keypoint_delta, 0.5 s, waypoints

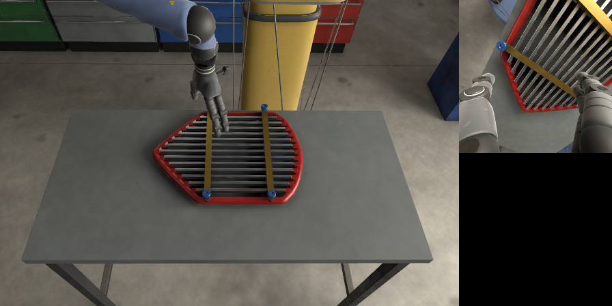R -63 877 807, 0 100 0, 53 0 -85, 152, tips 0 -92 177, 15 91 178, -15 90 178. Base. Camera 1881, 1 81 59, 100 -1 0

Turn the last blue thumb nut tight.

R500500447500500498500498498i500500500m500500500 B500500500
